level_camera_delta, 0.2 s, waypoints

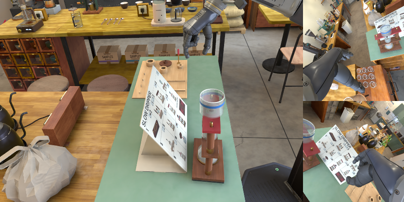R 118 391 780, -1 100 0, -96 -1 -29, 29, tips 15 18 125, 15 79 126, 6 44 74, -10 40 66, -22 39 59. L 383 264 394, 0 100 0, 97 0 24, 96, tips 15 12 123, 21 -106 124, 4 -106 125, -13 -107 122, -28 -104 102. Base. Camera 1613, -5 60 80, 100 8 0

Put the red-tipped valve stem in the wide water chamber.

R490520600500506500485t500509500i500486499m500500499r500500500l501501499 L499499500500500500500 B500500500
